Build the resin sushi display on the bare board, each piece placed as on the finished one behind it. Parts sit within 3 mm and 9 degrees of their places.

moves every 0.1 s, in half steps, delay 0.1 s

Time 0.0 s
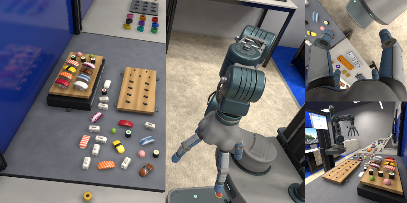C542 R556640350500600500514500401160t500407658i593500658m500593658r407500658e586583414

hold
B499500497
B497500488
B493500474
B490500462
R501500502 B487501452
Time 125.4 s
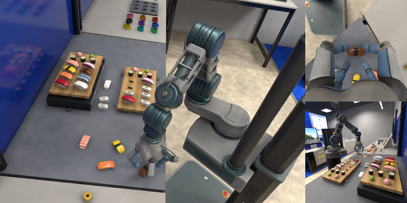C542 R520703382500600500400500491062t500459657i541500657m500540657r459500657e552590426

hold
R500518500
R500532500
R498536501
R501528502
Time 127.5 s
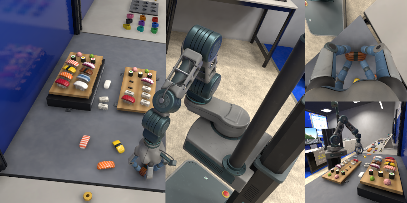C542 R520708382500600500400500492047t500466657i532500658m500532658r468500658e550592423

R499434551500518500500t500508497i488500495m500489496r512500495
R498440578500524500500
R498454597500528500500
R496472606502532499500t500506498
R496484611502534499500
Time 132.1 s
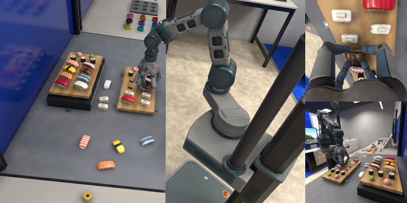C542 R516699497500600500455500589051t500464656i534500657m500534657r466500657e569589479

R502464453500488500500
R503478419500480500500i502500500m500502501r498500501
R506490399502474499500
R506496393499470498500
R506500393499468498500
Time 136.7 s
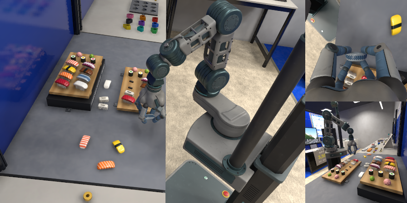C542 R519693439499600500416500554043t500469657i531500657m500531657r469500657e572584460

R495496588500536500500
R495500588500536500500
R495500588502536499500
R496500592502536499500
R494500594500534500500e501508529
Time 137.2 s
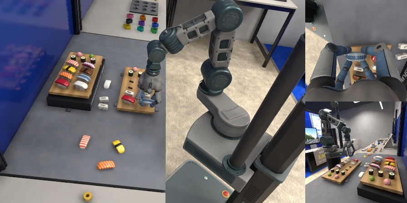C542 R517692463500600500438500579043t500469657i531500657m500531657r469500657e576584466

R495504590500530500500
R496510579500524500500
R495518556503516501500
R496522535503510501500
R500516515
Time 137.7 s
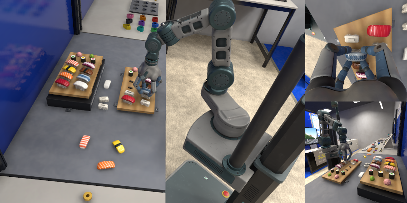C542 R516695483500600500457500590043t500469657i531500657m500531657r469500657e574586473

hold
R500500500500500500500
hold
R500500500
R501504497
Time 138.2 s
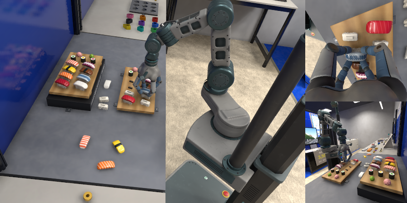C542 R516696484499600500459500591043t500469657i531500657m500531657r469500657e572586474

R501506497
R500510500
R500512500
R500512500
R500510500
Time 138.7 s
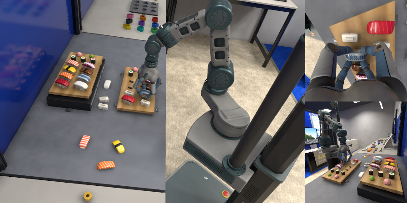C542 R516698484499600500458500591043t500469657i531500657m500531657r469500657e571587474

R500506500
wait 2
Rt500504499i494500498m500495498r506500498
R500500500t500499500i501500500m500499500r500500501
Rt500498500i502500500m500502500r498500500
Rt500496500i504500500m500504500r496500500
Rt500496500i504500500m500504500r496500500
Rr497500500
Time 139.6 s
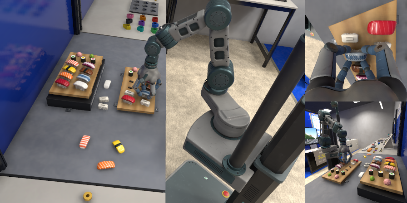C542 R516699484499600500458500591048t500466657i534500657m500534657r466500657e570587474

Rm500502500r498500500
hold
R498488501500502500500
R496466501501504502500
R482460508500512506500m500501500r499500500
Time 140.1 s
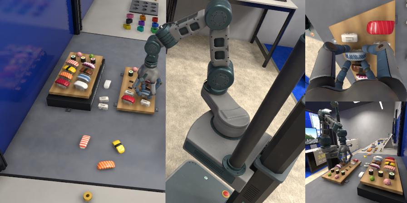C542 R516698484499600500459500591053t500464657i537500657m500536657r464500658e571587474

R458470520499522511500t500499500
R456486520499522509500m500501500
R476494512499512504500i501500500
R495498504
R500500500
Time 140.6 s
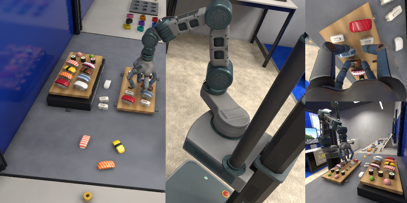C542 R509692487493600500472498596055t500463657i537500657m500537657r463500658e571586474

hold
R489500504501506504500t500504500i495500500m500496500r505500500
R469498514499520511500
R454498521499530515500t500504500m500496500r505500500
R451500524497532516500t500504500i495500500m500496500r505500500
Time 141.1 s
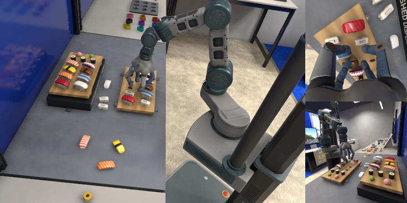C542 R504692489488599501482497598049t500466657i534500657m500534657r467500658e570587474

R452500522497532516500t500504500i495500500m500496500r505500500
R454500521495532516500t500504500m500496500r505500500
R458500520495532516500t500504500i495500500m500496500r505500500
R458500520495530518500t500504500i495500500m500496500r505500500
R458500520493530517500t500504500m500496500r505500500
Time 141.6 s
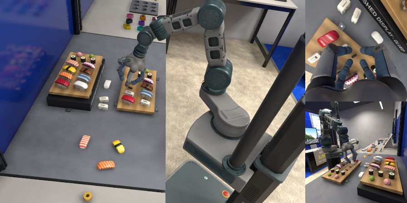C542 R491692495474597502512501599038t500472657i528500657m500529657r473500658e565588477

R460500519491530518500t500504500i495500500m500496500r505500500
R460500519491530518500t500504500i495500500m500496500r505500500
R458500520491530518500t500504500m500496500r505500500
R456502520489530518500t500504500i495500500m500496500r505500500
R456504520488530516500t500504500i495500500m500501500r505500500
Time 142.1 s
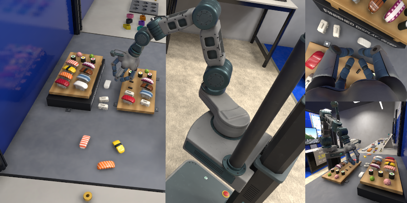C542 R479692500460592503538513591026t500478657i521500657m500523657r480500658e561590479

R457504522488530516500t500504500i495500500r505500500
R454508519487528519500t500505500i495500500r505500500
R450516522485526519500t500505500i495500500r505500500
R451524524485526518500t500505500i495500500r505500500
R456530520486524515500t500505500i495500500r506500500
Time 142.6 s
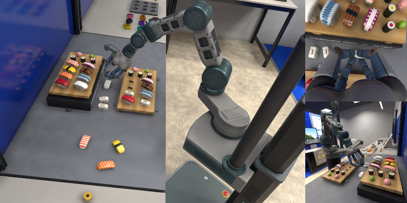C542 R466695506447585504557532576021t500484657i514500657m500525657r487500658e554594483

R471534514489520512500t500505500i495500500r506500500e476528518
R483528507494512508500t500505500i495500500
Rt500506500i494500500r504500499
Rt500507499
R501500497501500502500t500506497i493500497m500495499r509500496
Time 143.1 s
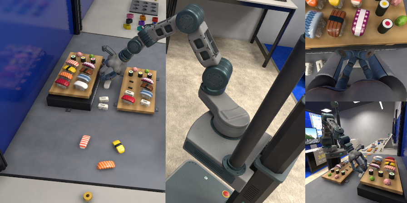C542 R460701509442581505563541566018t500488659i510500659m500525657r490500659e549600487

Rt500507496i492500495m500493498
hold
hold
R501508502499500498500t500506497
R501518502i493500497m500499500r507500496
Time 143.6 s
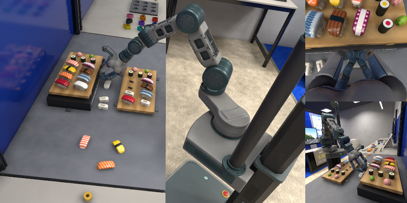C542 R460701509441581506563541566011t500488659i509500658m500518656r491500659e549600486

R500524500
R500522500
R500514500t500505497
R502508499i494500496
R510506497r506500496
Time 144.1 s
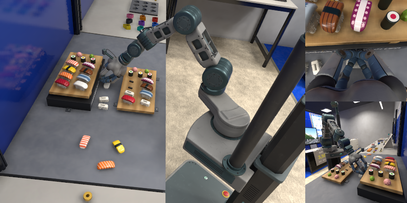C542 R460705509442581506563541565009t500488659i509500659m500516655r491500659e546602488

R518506498
R521504500t500505497
R521502500
R515498500
R506492500t500504498r506500497
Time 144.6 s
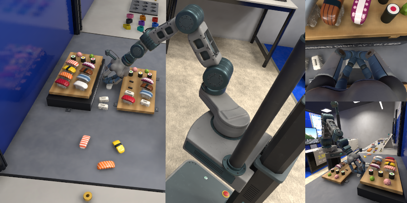C542 R464706509442581506563541565008t500488658i509500658m500515654r491500658e549601488

R500482500i495500497
R498476501
R500482500r505500497
Rt500503499i499500500m500499502r500500499
hold
